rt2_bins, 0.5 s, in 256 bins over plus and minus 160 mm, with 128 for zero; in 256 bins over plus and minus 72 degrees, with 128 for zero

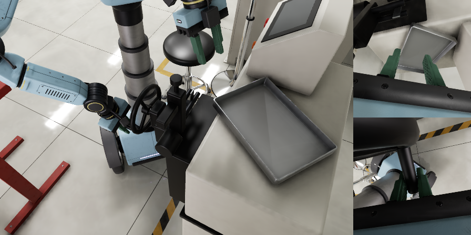R 326 -102 154, -2 32 -95, 68 -69 -25, 19. L 445 139 534, 31 19 -93, -33 94 8, 44. Camera 908 -78 964, -57 16 -81, 29 96 -2

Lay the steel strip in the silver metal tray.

0 138 118 148 128 128 128 227 102 86 73 136 93 158 153
